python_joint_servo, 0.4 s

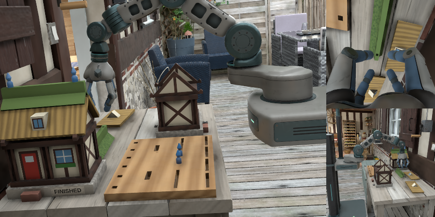R joints 50 -42 44 74 -2 55 28, 676 -192 144, 14 0 -99, 82 -57 12, 54, tips 0 -37 157, 37 0 158, 0 36 158, -37 0 158. Torso joints 586. Base. Camera 315 1115 460, 10 -96 -25, -99 -8 -10
arm.servo_j([0.879, -0.740, 0.762, 1.286, -0.033, 0.954, 0.490])
arm.gripper.move(0.054)
arm.move_thumb(0.000, -0.037, 0.157)
arm.move_index(0.037, 0.000, 0.158)
arm.move_middle(0.000, 0.036, 0.158)
arm.move_ring(-0.037, 0.000, 0.158)
torso.move(0.586)
base.move(0.000, 0.000, 0.000)

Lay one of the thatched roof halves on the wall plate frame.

arm.servo_j([0.770, -0.614, 0.946, 1.045, -0.047, 0.982, 0.172])
arm.gripper.move(0.053)
base.move(0.000, 0.000, -0.001)
